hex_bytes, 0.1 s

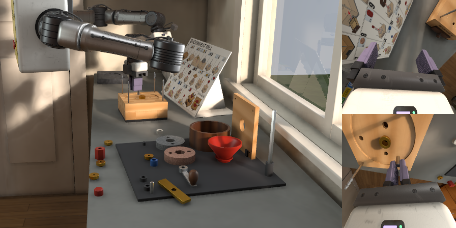R -129 434 1739, 1 100 -1, 57 -1 -82, 8. L -20 363 2072, 28 88 -39, -81 0 -58, 94. Base. Camera 563, 1 30 95, 100 -2 0

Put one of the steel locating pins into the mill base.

8037868317F9800847FF4800800800800800800000800800800
